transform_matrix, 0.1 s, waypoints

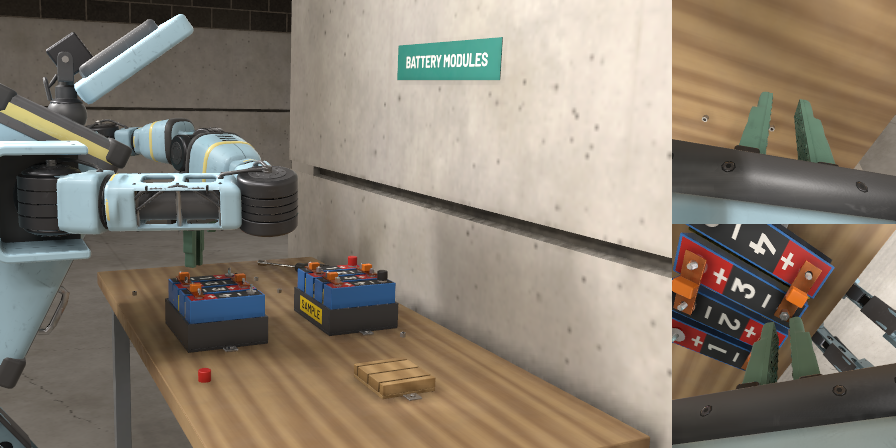R 333 -78 162, 0 0 -100, -73 -68 0, 13. L 474 318 153, -1 0 -100, -6 100 0, 23. Base. Camera -38 -1511 495, 42 89 -17, 91 -42 3
right matrix: 0.678 -0.735 -0.001 0.333 -0.735 -0.678 0.005 -0.078 -0.004 -0.002 -1.000 0.162; gripper: 0.013
left matrix: -0.998 -0.064 -0.010 0.474 -0.064 0.998 -0.002 0.318 0.010 -0.001 -1.000 0.153; gripper: 0.023
base: 0.000 0.000 0.000

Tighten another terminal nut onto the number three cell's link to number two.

right matrix: 0.676 -0.737 -0.003 0.335 -0.737 -0.676 0.009 -0.109 -0.009 -0.005 -1.000 0.193
left matrix: -0.956 -0.295 -0.001 0.515 -0.295 0.956 -0.002 0.275 0.001 -0.002 -1.000 0.123
base: 0.000 0.001 0.000
